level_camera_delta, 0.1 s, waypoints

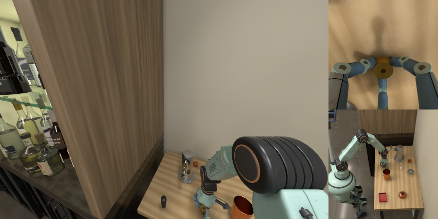R 213 707 372, 0 100 -1, -92 0 -40, 34, tips 0 -25 146, 22 12 146, -22 11 145. Camera 727, 0 34 94, 100 0 0

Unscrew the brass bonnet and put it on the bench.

R500501500500500500503t500499500i501501500m499501500
